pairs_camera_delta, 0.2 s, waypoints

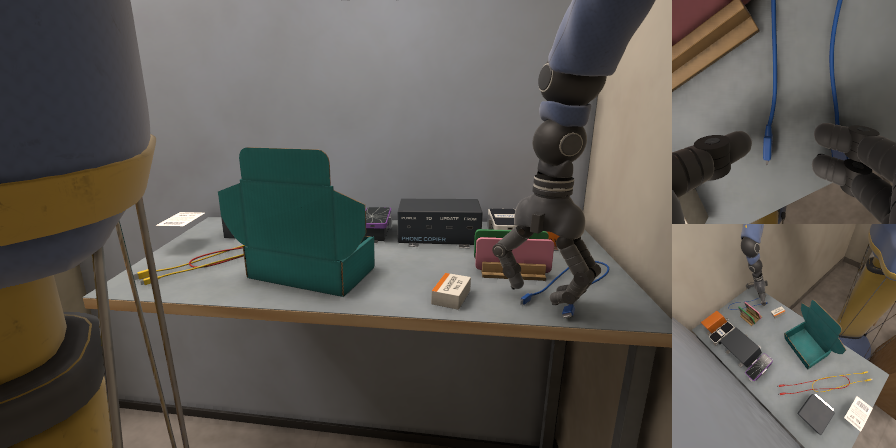R 360 118 796, 2 95 33, 67 23 -71, 54, tips 0 -40 167, 15 35 163, -15 36 164. Base. Camera 400, -5 -95 -31

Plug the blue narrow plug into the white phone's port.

position x=-5 y=-1 z=+3 rotation rx=-0.2 ry=+0.1 rz=-0.3 grip=-16 thumb thumb_x=+0 thumb_y=+8 thumb_z=-9 index index_x=+0 index_y=-10 index_z=-3 middle middle_x=+0 middle_y=-11 middle_z=-4 | base forward=+0 left=+0 turn_left=+0.0
